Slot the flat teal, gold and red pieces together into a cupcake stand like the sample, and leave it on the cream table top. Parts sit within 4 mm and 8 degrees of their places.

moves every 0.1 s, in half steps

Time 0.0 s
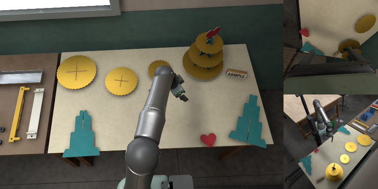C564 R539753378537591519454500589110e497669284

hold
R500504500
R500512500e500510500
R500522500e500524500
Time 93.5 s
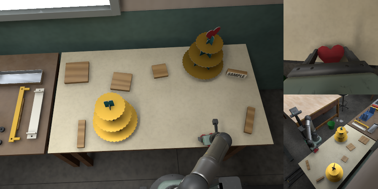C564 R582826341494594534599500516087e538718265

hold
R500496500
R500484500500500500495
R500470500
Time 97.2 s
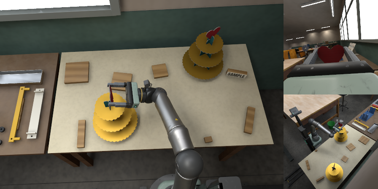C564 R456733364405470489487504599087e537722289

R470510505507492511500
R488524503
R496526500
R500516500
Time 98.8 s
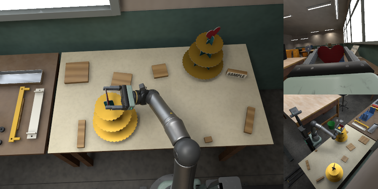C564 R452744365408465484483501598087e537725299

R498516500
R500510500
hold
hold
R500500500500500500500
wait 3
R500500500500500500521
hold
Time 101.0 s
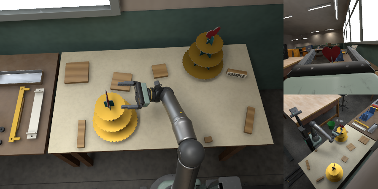C564 R470744368407466484483501598108e541725298

R508498501
R500500500
hold
hold
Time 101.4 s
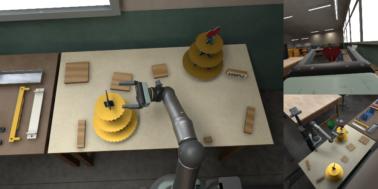C564 R470744368407466484482501598108e541725298

hold
hold
hold
hold
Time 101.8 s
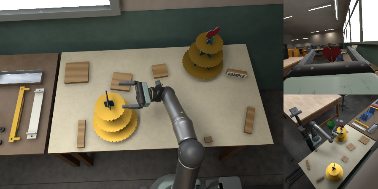C564 R470744368407466484482501598108e541725298

hold
hold
hold
hold
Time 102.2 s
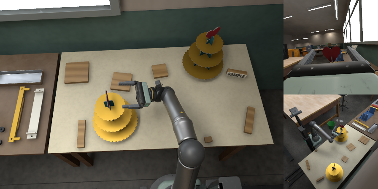C564 R470744368407466484482501598108e541725298

hold
hold
hold
hold
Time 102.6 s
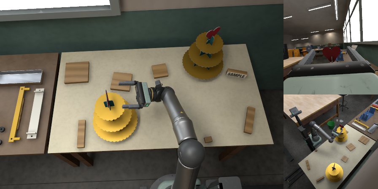C564 R470744368407466484482501598108e541725298

done
